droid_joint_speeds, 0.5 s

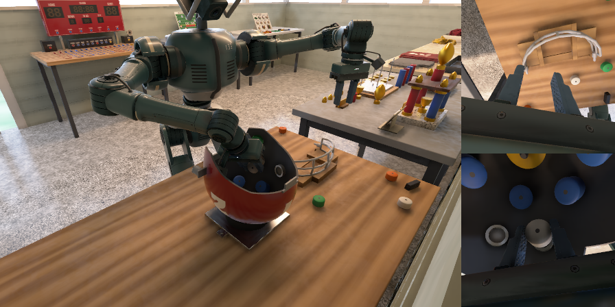R joints 89 33 -97 81 -57 67 -91, 497 -62 135, -18 55 -82, -79 -57 -21, 34. L joints 110 58 -96 97 -78 99 30, 465 308 264, 1 -1 -100, -16 -99 1, 40. Torso joints 321. Base. Camera 1020 -420 556, -75 41 -51, 48 88 0

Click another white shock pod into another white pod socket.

[-0.02, -0.02, 0.02, 0.01, 0.03, 0.00, 0.00, 1.00, 0.00, 0.00, 0.00, 0.00, 0.00, 0.00, 0.00, 0.64, 0.000, 0.000, 0.000, 0.000]
